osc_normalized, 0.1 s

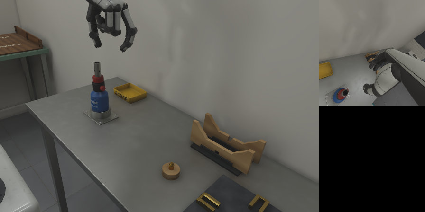R 539 116 309, 1 0 -100, 57 -82 1, 65, tips 22 23 177, 34 109 178, 9 111 178, -14 57 94, -30 55 84. Base. Camera 103 -529 525, 63 60 -50, 71 -70 5

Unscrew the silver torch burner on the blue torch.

[0.001, 0.103, -0.044, -0.005, 0.002, -0.215, 0.10, 0.000, 0.024, -0.003, 0.000, -0.010, -0.003, 0.000, -0.010, -0.003, 0.000, 0.000, 0.000, 0.000, 0.000, 0.000, 0.000, 0.000, 0.000]
